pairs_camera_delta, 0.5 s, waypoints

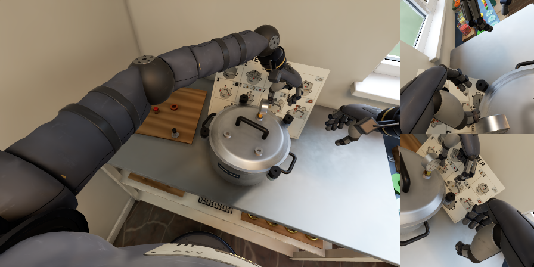R 380 2 538, 0 55 84, -7 -83 55, 34, tips 16 22 124, 21 71 125, 4 72 125, -13 72 121, -28 74 109. L 266 -111 638, 0 55 84, -100 -5 3, 45, tips 17 -20 124, 24 -80 125, 6 -81 125, -10 -40 66, -21 -39 60. Base. Head 12 57. Camera 728, 0 -55 -84

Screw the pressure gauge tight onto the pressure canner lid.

R: position x=-1 y=-1 z=+0 rotation rx=-0.1 ry=+0.0 rz=+0.0 grip=+1 thumb thumb_x=+0 thumb_y=+0 thumb_z=+0 index index_x=+0 index_y=+1 index_z=+0 little little_x=+0 little_y=+0 little_z=+0 | L: position x=-39 y=+4 z=-2 rotation rx=+0.1 ry=+6.2 rz=+9.2 grip=+8 thumb thumb_x=-5 thumb_y=+8 thumb_z=+0 index index_x=+1 index_y=+0 index_z=+0 middle middle_x=-1 middle_y=+0 middle_z=+0 ring ring_x=+0 ring_y=+0 ring_z=-1 little little_x=+0 little_y=+0 little_z=+0 | base forward=+0 left=+0 turn_left=+0.0
